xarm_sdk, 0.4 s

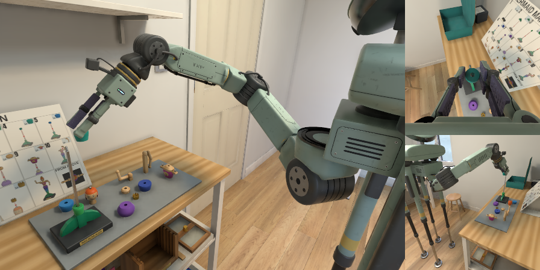R 715 271 295, 30 65 -70, 91 -42 0, 30. Base. Camera 214 548 498, 48 -79 -39, -84 -54 5
arm.set_servo_cartesian([715.2, 270.6, 295.2, 179.9, -45.9, 65.4])
arm.set_gripper_position(214)
base.move(0.0, 0.0, 0.0)

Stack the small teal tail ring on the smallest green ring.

arm.set_servo_cartesian([722.6, 297.5, 293.7, 179.9, -45.9, 64.9])
arm.set_gripper_position(147)
base.move(-0.1, 0.1, 0.0)
